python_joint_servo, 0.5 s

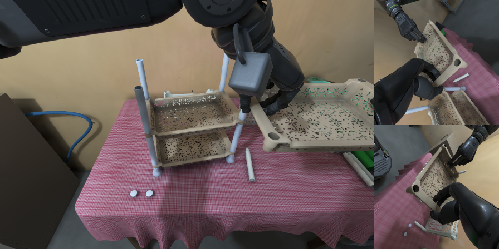R joints 97 74 -42 90 121 -104 -67, 429 -395 330, 35 1 -94, -2 100 1, 15, tips 14 30 125, 24 61 126, 6 60 125, -10 43 56, -22 41 51. L joints 134 12 -87 95 107 -58 -5, 423 -131 332, 34 1 -94, -2 100 0, 14, tips 15 -32 124, 24 -62 125, 6 -61 125, -10 -42 56, -22 -41 51. Torso joints 176. Base. Head 0 31. Camera 171 -3 514, 75 0 -66, 0 -100 0
right.servo_j([1.699, 1.291, -0.742, 1.565, 2.115, -1.808, -1.161])
right.gripper.move(0.015)
right.move_thumb(0.014, 0.030, 0.125)
right.move_index(0.024, 0.061, 0.126)
right.move_middle(0.006, 0.060, 0.125)
right.move_ring(-0.010, 0.043, 0.056)
right.move_little(-0.022, 0.041, 0.051)
left.servo_j([2.332, 0.212, -1.515, 1.664, 1.867, -1.015, -0.094])
left.gripper.move(0.014)
left.move_thumb(0.015, -0.032, 0.124)
left.move_index(0.024, -0.062, 0.125)
left.move_middle(0.006, -0.061, 0.125)
left.move_ring(-0.010, -0.042, 0.056)
left.move_little(-0.022, -0.041, 0.051)
torso.move(0.176)
base.move(0.000, 0.000, 0.000)
head.move(0.001, 0.549)

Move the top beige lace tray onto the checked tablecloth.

right.servo_j([1.395, 1.518, -0.884, 1.466, 2.184, -1.600, -1.645])
right.gripper.move(0.000)
right.move_thumb(0.014, 0.042, 0.122)
right.move_index(0.023, 0.053, 0.124)
right.move_middle(0.006, 0.055, 0.123)
left.servo_j([2.142, -0.050, -1.663, 1.578, 1.564, -0.835, 0.088])
left.gripper.move(0.000)
left.move_thumb(0.015, -0.042, 0.122)
left.move_index(0.023, -0.055, 0.123)
left.move_middle(0.006, -0.056, 0.123)
left.move_little(-0.021, -0.041, 0.052)
